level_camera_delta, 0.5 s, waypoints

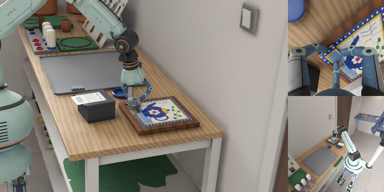R 5 773 1611, 19 98 5, 70 -9 -71, 40, tips 0 -32 133, 17 10 129, -27 17 133. Base. Camera 813, 2 42 91, 100 -4 0

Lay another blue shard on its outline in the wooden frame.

R500505499498504499485t500505498i500500500m506492497 B500500500
